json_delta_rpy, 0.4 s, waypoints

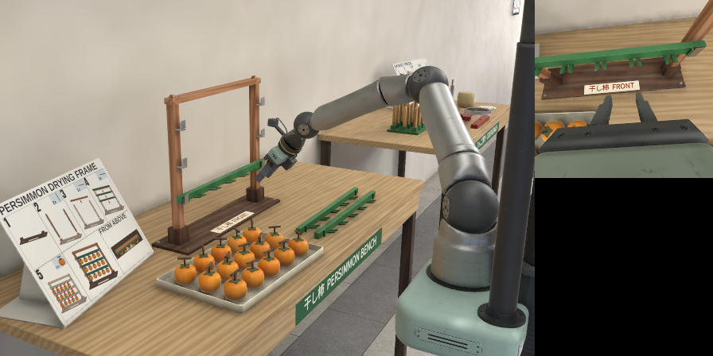R 703 -248 161, 64 -1 -77, -1 -100 0, 42. Base. Camera -226 1328 714, 48 -83 -29, -86 -50 0

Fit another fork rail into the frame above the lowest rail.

{"arm": {"position": {"x": -110.1, "y": -89.4, "z": -44.7}, "rotation": {"roll": 0.0, "pitch": 0.0, "yaw": 0.2}}, "base": {"forward": -0.1, "left": 0.0, "turn_left": 0.0}}
